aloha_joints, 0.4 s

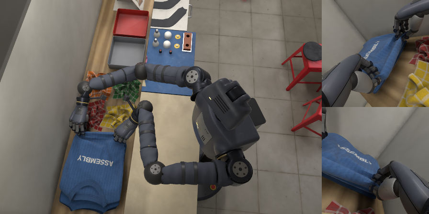R joints 53 40 -37 68 111 -61 -59, 663 -208 476, 22 49 -85, 41 74 53, 3, tips 18 40 124, 22 59 127, 4 57 126, -13 52 123, -28 52 109. L joints 91 -13 -98 89 45 -112 125, 495 -132 476, 30 5 -95, -85 -45 -29, 0, tips 18 -43 122, 21 -60 126, 4 -57 124, -12 -52 121, -28 -54 109. Torso joints 931. Base. Camera 438 308 1784, -13 -37 -92, -95 31 1
[1.587, -0.235, -1.708, 1.549, 0.787, -1.952, 2.178, 0.00, 0.018, -0.043, 0.122, 0.021, -0.060, 0.126, 0.004, -0.057, 0.124, -0.012, -0.052, 0.121, -0.028, -0.054, 0.109, 0.932, 0.700, -0.637, 1.189, 1.942, -1.071, -1.036, 0.03, 0.018, 0.040, 0.124, 0.022, 0.059, 0.127, 0.004, 0.057, 0.126, -0.013, 0.052, 0.123, -0.028, 0.052, 0.109, 0.931, 0.000, 0.000, 0.000]

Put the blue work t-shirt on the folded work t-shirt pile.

[1.585, -0.212, -1.711, 1.563, 0.783, -1.948, 2.177, 0.00, 0.018, -0.064, 0.112, 0.020, -0.042, 0.119, 0.004, -0.052, 0.121, -0.012, -0.052, 0.121, -0.028, -0.054, 0.109, 0.950, 0.685, -0.654, 1.176, 1.923, -1.073, -1.018, 0.00, 0.018, 0.065, 0.112, 0.020, 0.041, 0.119, 0.005, 0.050, 0.122, -0.012, 0.051, 0.122, -0.028, 0.052, 0.109, 0.931, 0.000, 0.000, 0.000]
